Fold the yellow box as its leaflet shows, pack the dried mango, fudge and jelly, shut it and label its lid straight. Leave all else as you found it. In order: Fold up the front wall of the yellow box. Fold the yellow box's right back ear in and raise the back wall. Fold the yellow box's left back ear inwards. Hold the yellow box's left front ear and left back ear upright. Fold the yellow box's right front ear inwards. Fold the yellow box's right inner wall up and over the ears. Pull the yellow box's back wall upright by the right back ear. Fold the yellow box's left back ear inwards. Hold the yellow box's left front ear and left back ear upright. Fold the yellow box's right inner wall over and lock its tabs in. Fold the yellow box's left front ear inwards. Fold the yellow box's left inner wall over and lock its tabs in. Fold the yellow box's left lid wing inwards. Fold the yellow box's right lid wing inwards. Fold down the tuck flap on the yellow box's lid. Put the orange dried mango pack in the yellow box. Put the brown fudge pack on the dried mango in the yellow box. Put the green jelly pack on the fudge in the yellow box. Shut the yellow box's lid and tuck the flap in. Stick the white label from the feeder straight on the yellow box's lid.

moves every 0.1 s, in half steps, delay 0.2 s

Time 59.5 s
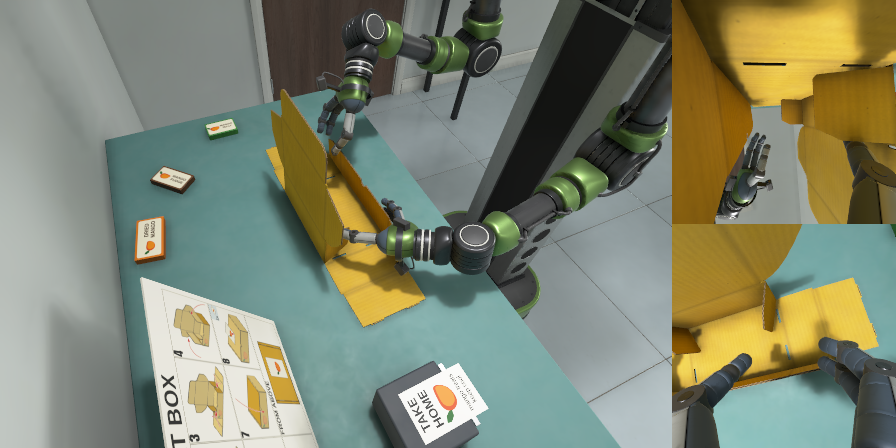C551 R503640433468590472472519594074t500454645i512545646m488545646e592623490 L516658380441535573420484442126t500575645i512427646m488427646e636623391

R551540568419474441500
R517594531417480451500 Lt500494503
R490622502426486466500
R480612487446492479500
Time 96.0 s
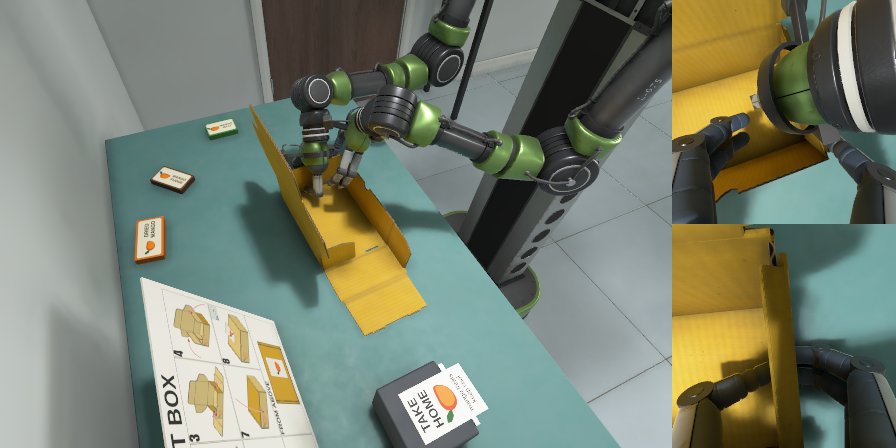C551 R483673415477597494456495590005t500490626i512511630m488512630e563622476 L502653413459591500494497600082t500553645i512455647m488455647e609622387

Rm500499501 Lt500491501
Lt500491500
L503492499t500491500
L500476500t500491500
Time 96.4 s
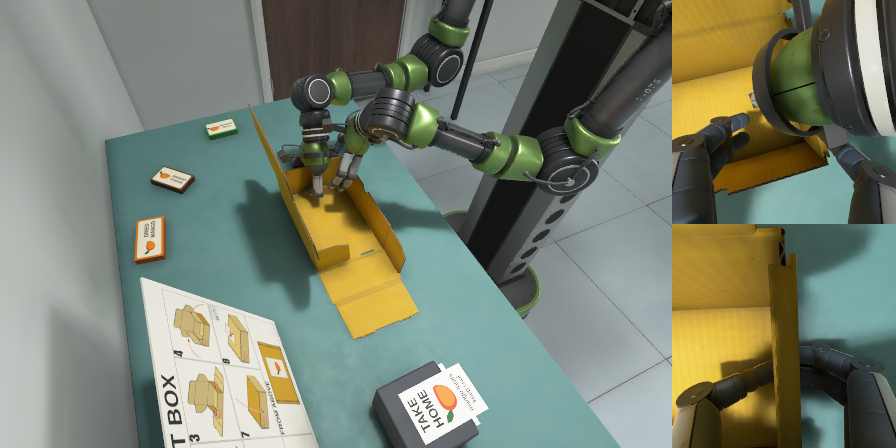C551 R483673415477597494456495590005t500489626i512512630m488511630e563622477 L502654413460591498494499600077t500549646i512455647m488455647e610622388

L499460502t500502500i500508491m500508491
L499452502t500504499i500512486m500512486
L501462503497496501500t500505499i500512485m500512485
L503478503494490504500t500500499i500506495m500506495
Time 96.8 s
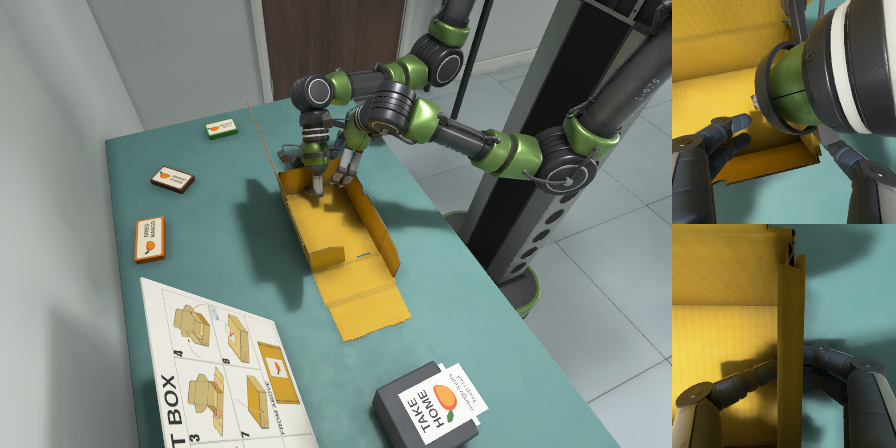C551 R483673415477597494456495590005t500489626i512512630m488511630e563622477 L502650413460591498494500600069t500548646i512463640m488463640e608622388

L506496502492484508500t500489500i500500503m500501503
L507504503492482509500t500497500i500502498m500502498
L507506503491480511500t500492492
L507506503489480510500t500489484i500502496
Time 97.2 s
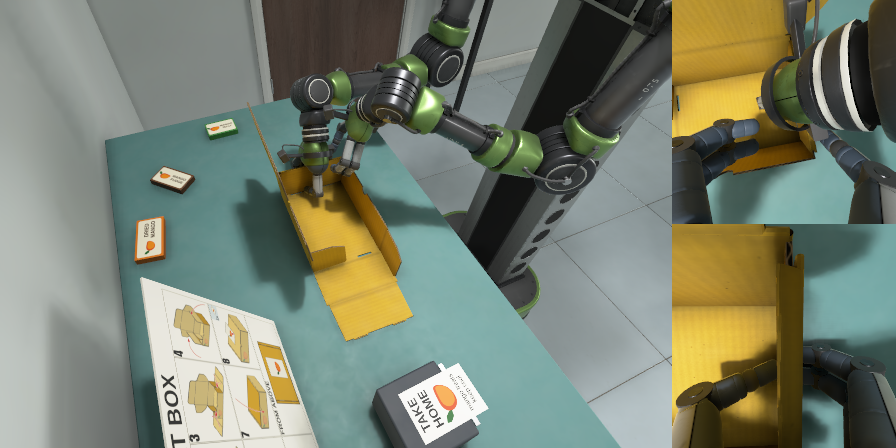C551 R483673415477597494456495590005t500489626i512512630m488511630e563622477 L502648413457590490485504599058t500544645i512469634m488469634e610622388

L507506503489480510500i500502498m500502498
L506506502490480509500t500490492
Ri500496498m500501501 L506508502492482509500t500494501i500508498m500508498
L506508502492486508500t500499499i500501500m500501500
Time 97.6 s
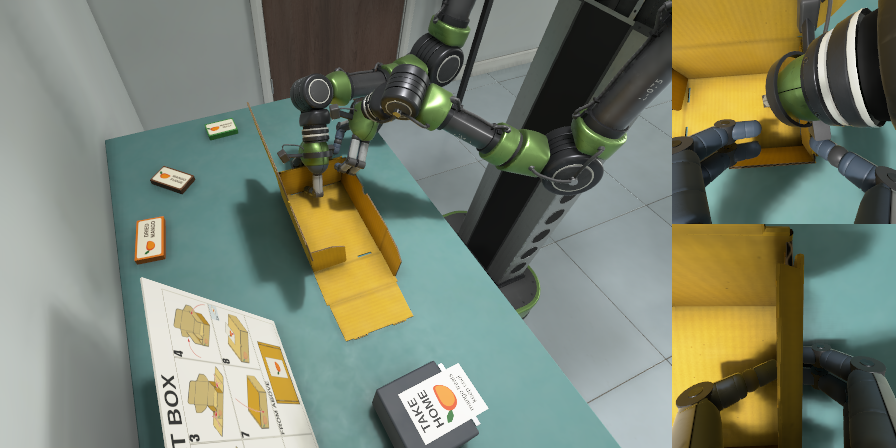C551 R483673415477597494456495590005t500489626i512512630m488511630e563622477 L503649413454587481475508597045t500532631i512471630m488471630e614623388

L506508502495490507500t500498497i500503499m500503499
L504506502t500490492i500506498m500506498
L502506501t500499499i500498501m500498501
hold
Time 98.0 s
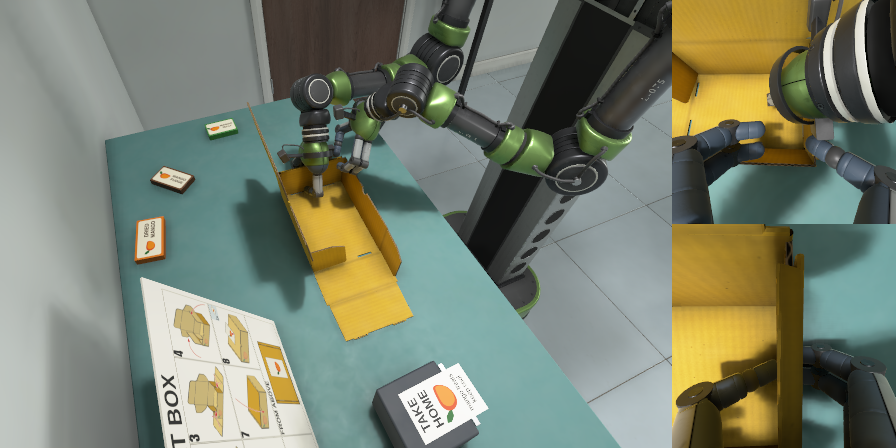C551 R483673415477597494456495590005t500489626i512512630m488511630e563622477 L504650413452584475468510594035t500528628i512475629m488475629e616623388

hold
hold
hold
L500506496500506500500
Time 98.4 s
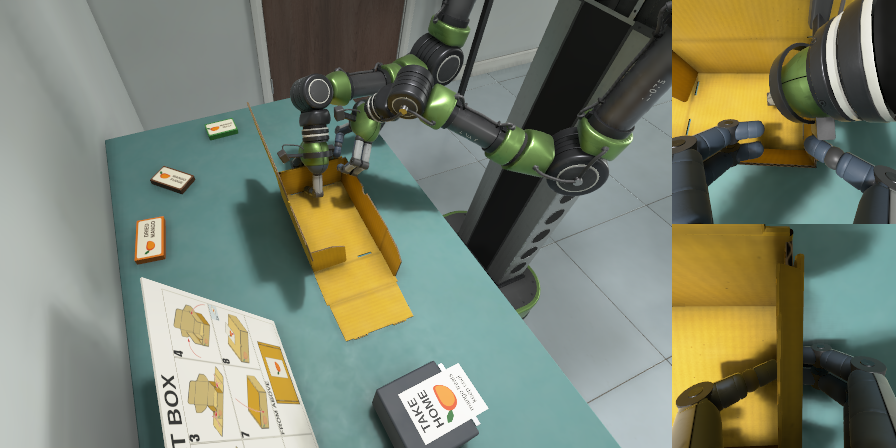C551 R483673415477597494456495590005t500489626i512512630m488511630e563622477 L504650413452584475468510594040t500529629i512472631m488473631e617623388

L499512493500510500500
L497518492
L498518495500506500500
L497516497
L498514499
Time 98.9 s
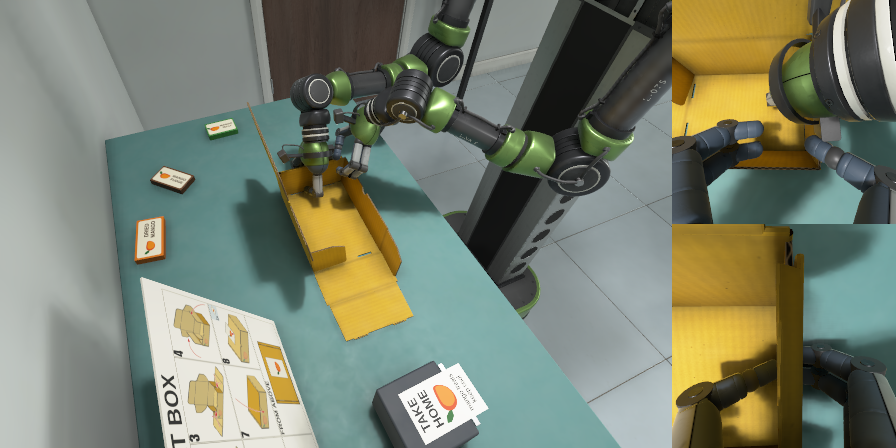C551 R483673415477597494456495590005t500489626i512512630m488511630e563622477 L503652412451584477472510595040t500529630i512472631m488472631e617623388

L498514499
L498516499
L498518499t500502501
L498518499t500503502
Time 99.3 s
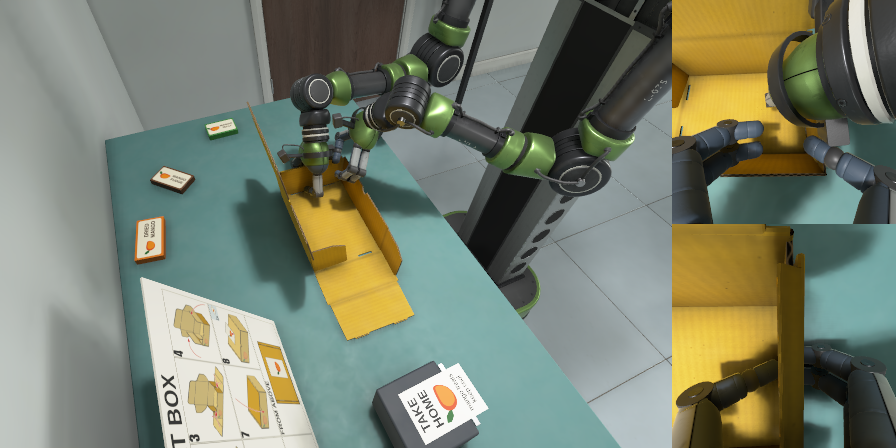C551 R483673415477597494456495590005t500489626i512512630m488511630e563622477 L503654412451584478473509596038t500527628i512472631m488472631e617623388

Lt500504502
Lt500504502
Lt500504502
Ri500494497 Lt500504502
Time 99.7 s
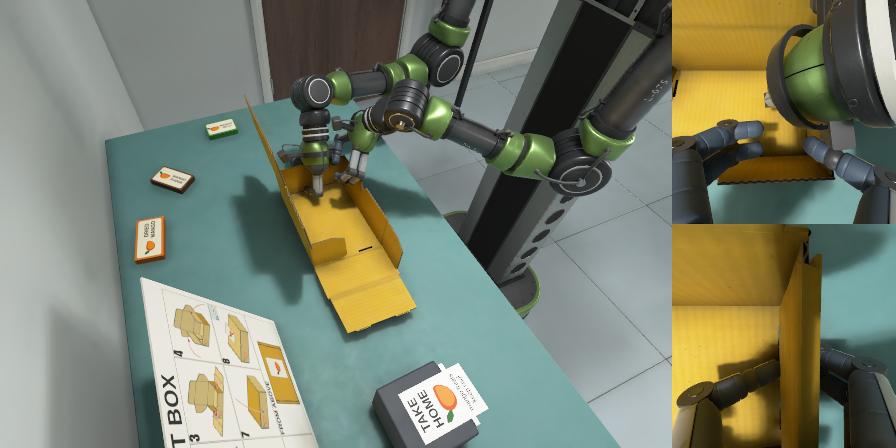C551 R483673415477597494456495590005t500490625i512513630m488511630e563622477 L502655412450584479473509596038t500527628i512472631m488472631e617623388

Lt500504503
Lt500504503
L503504499t500514508i500491506m500491506
L503496499t500525518i500487515m500487515
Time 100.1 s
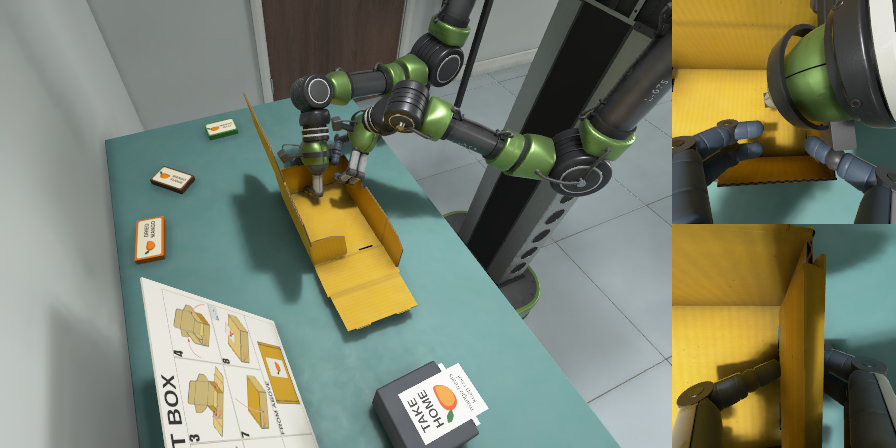C551 R483673415477597494456495590005t500490625i512513630m488511630e563622476 L502655412450584479473508596040t500529629i512472631m488472631e617623388

L505486498t500533516i500480514m500480514
L507478499t500529509i500473509m500473509
L512472492t500530500i500476504m500474504
L519464486t500527496i500476501m500476501
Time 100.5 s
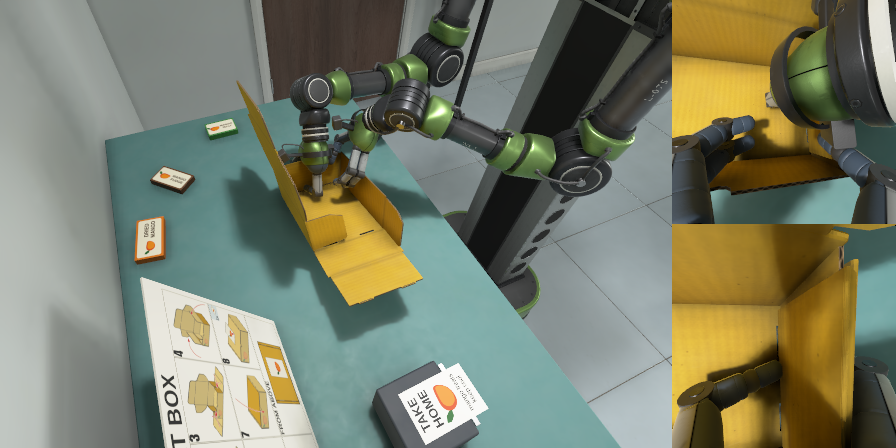C551 R483673415477597494456495590004t500491624i512513631m488511630e563622477 L503654411451584478473509596078t500551647i512455645m488455645e617623388

L534458478503498499500t500523495
L549454471508494497500t500520492i500491499m500492499
R503506499 L568454464518488493500t500514494m500497500
L586458457532480487500t500504498
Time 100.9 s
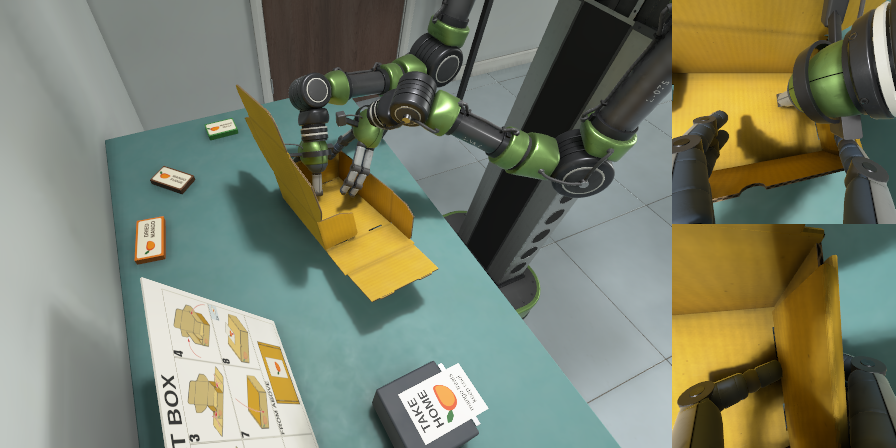C551 R483673415478597494456496590004t500491625i512512631m488512630e563622477 L506649408452585478472509596126t500574647i512428647m488428647e620624387

L598460451544470484500t500496502
L602464446552464481500t500493503
L596468444557460479500t500494502
L586474443562458479500
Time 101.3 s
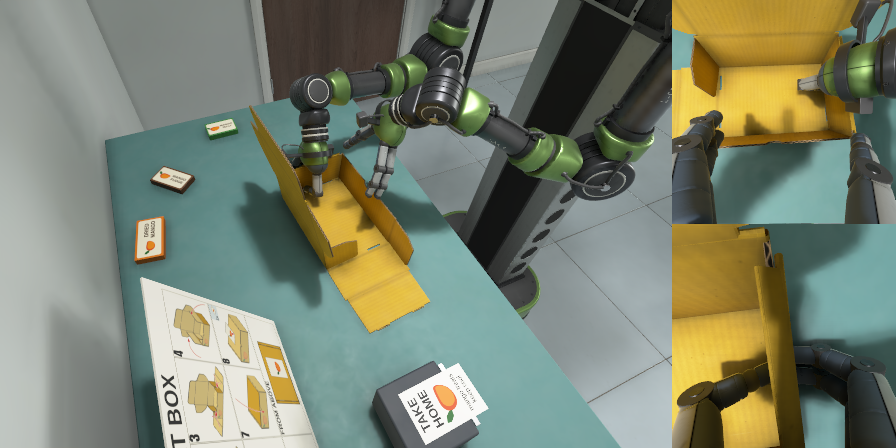C551 R483673415477597494456495590005t500490626i512511630m488512630e563622476 L520642401460591488461494592126t500580644i512426646m488426647e631624386

L572482444563456479500
L558490447564454482500
L543498447564454484500
L529506449563454486500
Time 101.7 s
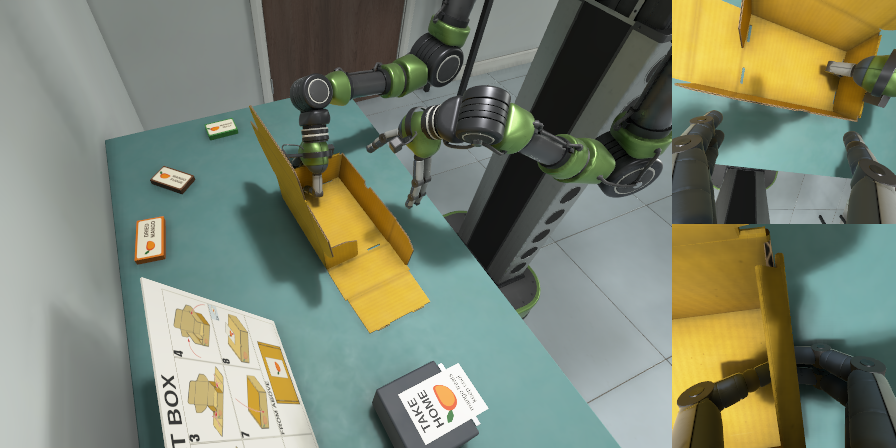C551 R483673415477597494456495590005t500490625i512512630m488512630e563622476 L534638393470595513439471574126t500576645i512426646m488426647e640623389

L515512450563456486500
L504518451562456488500
L491524455561456489500
L480530456560456491500
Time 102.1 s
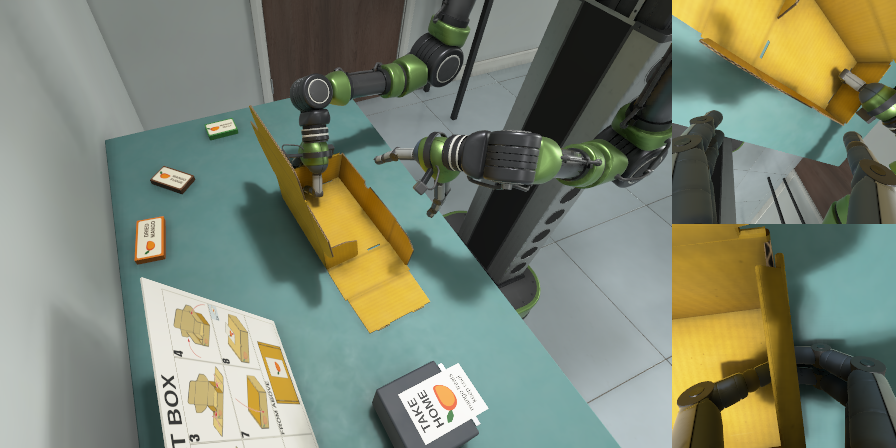C551 R483673415477597495456495590005t500490625i512512630m488512630e563622476 L538639384471586542419454537126t500576645i512426646m488426647e641622395

L472536459559456495500
L465540461558458497500
L459542465554460497500
L453542469550464500500
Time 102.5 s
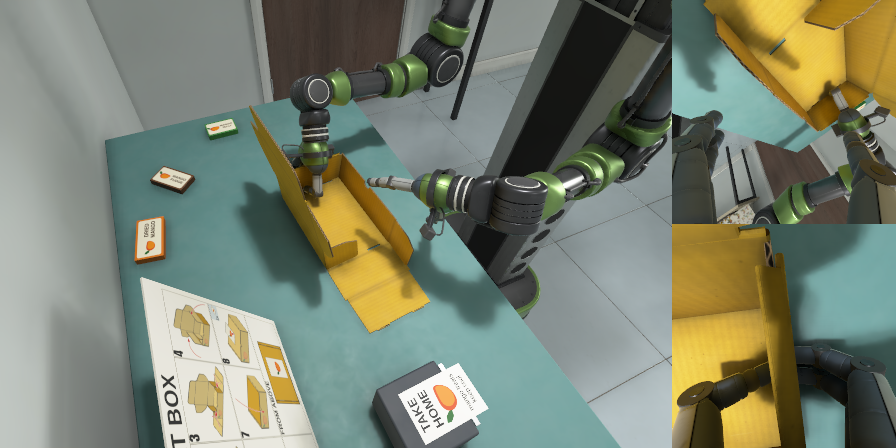C551 R483673415477597495456495590005t500490625i512512630m488513630e563622476 L534644378461569561413451500126t500576645i512426646m488426647e639622396

L450542474546466500500
L449540478540470502500
L453536482532474501500
L462528486523482501500
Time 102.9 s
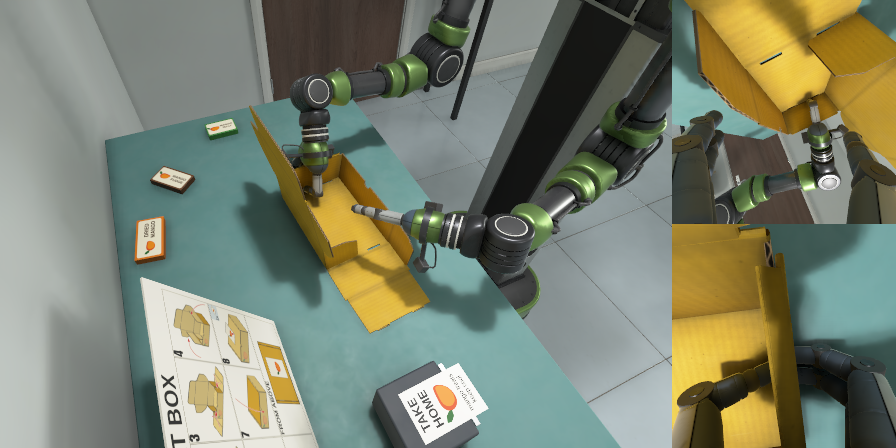C551 R483673415477597495456495590005t500490625i512512630m488513630e563622476 L526651373449551569416456470126t500576645i512426646m488426647e636623394

L474520491515488500500
hold
L494504499
hold
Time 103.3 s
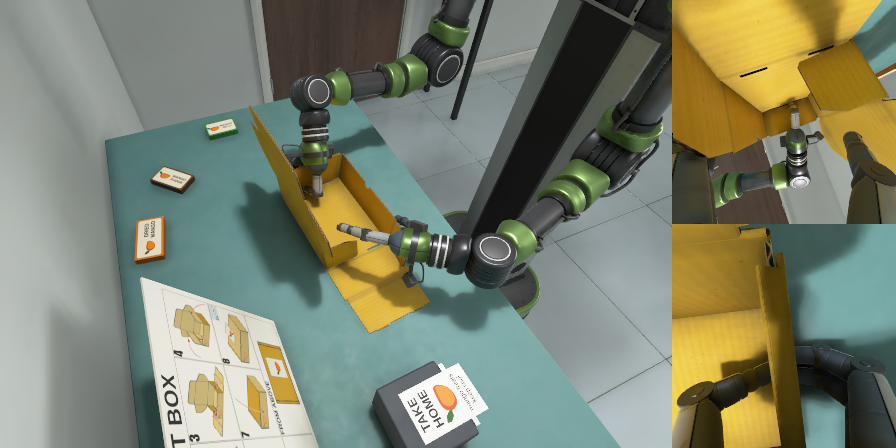C551 R483673415477597495456495590005t500490625i512512630m488513630e563622476 L521654371443543570419459459126t500576645i512426646m488426647e634623392

Li500500501
hold
Li500501501
hold
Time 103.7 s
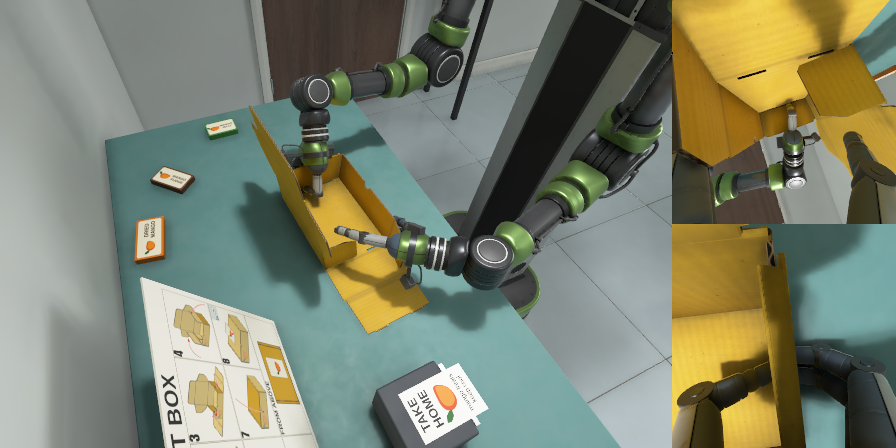C551 R483673415477597495456495590005t500490625i512512630m488513630e563622476 L520655371442543570419460458126t500576645i512425646m488426647e634623392

hold
Li500502500
hold
hold
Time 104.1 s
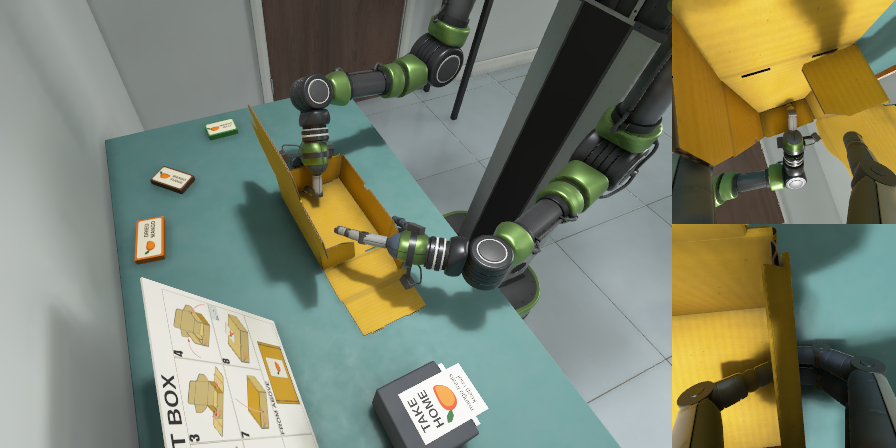C551 R483673415477597495456495590005t500490626i512512630m488512630e563622476 L520655371442543570419460458126t500576645i512426647m488426647e634623392

L506494502513504490500
L514488504528508475500
L508486492540520463500i500499500
L494488478541532457500
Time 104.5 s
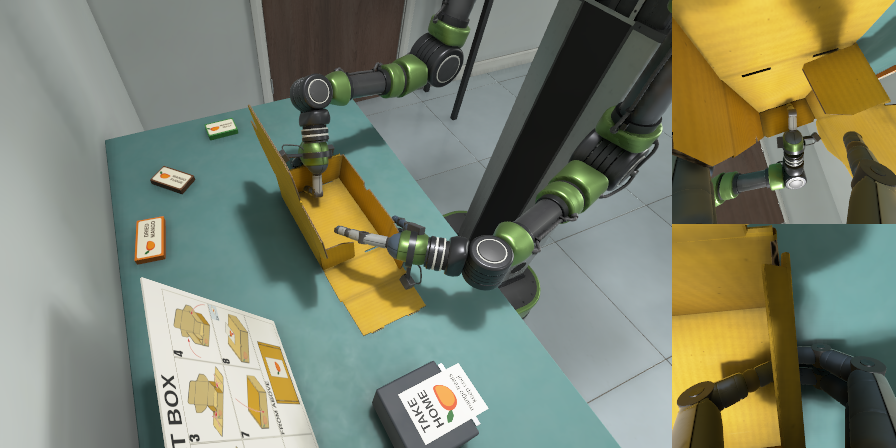C551 R483673415477597495456495590005t500490626i512512630m488512630e563622476 L521654372446541573416466457126t500576645i512427647m488426647e633623391

L482496471531534463500
L480502472520528474500
L488510482
L495514491502508494500
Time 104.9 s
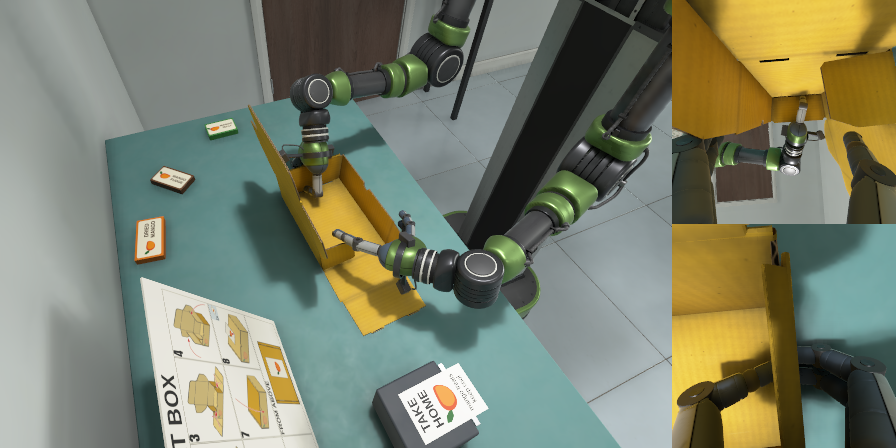C551 R483673415477597495456495590005t500490626i512512630m488512630e563622476 L520653369465535587406490466126t500576645i512426647m488426647e620623381

L501516498
L501516503t500499500
L506520507500496500500
L508526512499490502500
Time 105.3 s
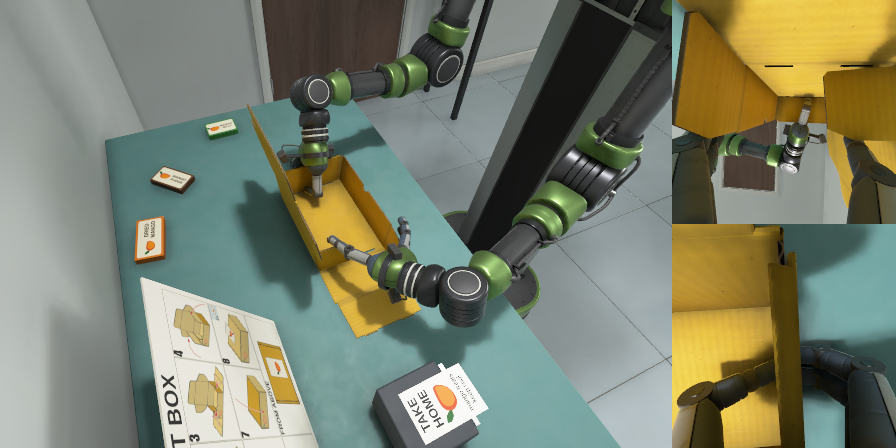C551 R483673415477597494456495590005t500490626i512512630m488512630e563621476 L519655367471534589405494471126t500576645i512426647m488426647e617623378

L507532518499480502500t500499501
L502534525499470502500
L496530529501460498500
L494528530502456494500
